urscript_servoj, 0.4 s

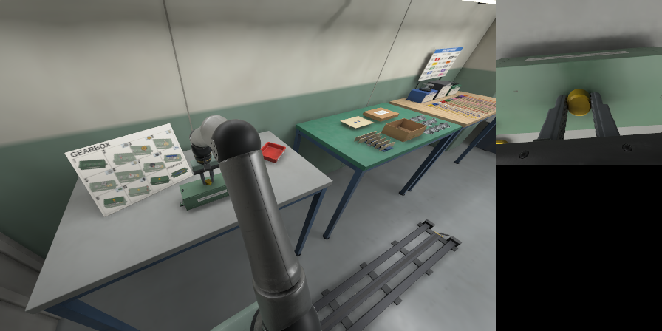R joints 1 35 3 85 -2 60 3, 619 16 95, 0 0 -100, -1 100 0, 28. Torso joints 487. Base. Camera 10 112 651, 70 -35 -62, -45 -90 0
servoj([0.0092, 0.6120, 0.0546, 1.4863, -0.0365, 1.0430, 0.0451])
rq_move(191)
set_torso([0.487])
set_base([0.000, 0.000, 0.0000])

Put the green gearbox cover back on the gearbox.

servoj([0.0078, 0.6119, 0.0534, 1.4854, -0.0376, 1.0434, 0.0462])
rq_move(152)
